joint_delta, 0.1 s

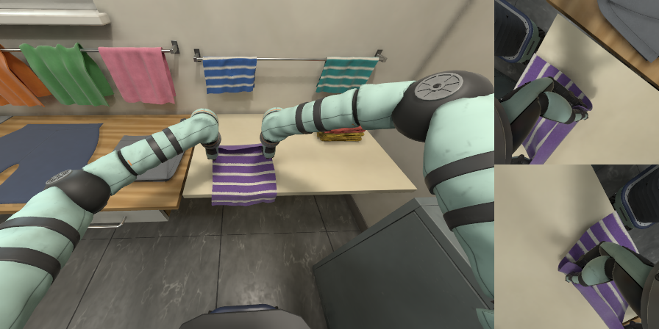R joints 117 38 -120 78 109 -48 -110, 685 -103 839, 86 12 -50, -49 -7 -87, 0, tips 13 34 105, 18 43 106, 4 41 106. L joints 81 34 -57 76 83 -94 -104, 686 86 839, 86 -12 -49, 49 -7 87, 0, tips 12 -31 105, 19 -42 105, 7 -40 106. Torso joints 161. Base. Head -3 34. Camera 206 -5 1271, 66 -4 -75, -5 -100 1

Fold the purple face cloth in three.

R488494510478514492476500t502523490i498485493m500492496 L501494501484500505488500t502477491i497515493m498507496 B500500500
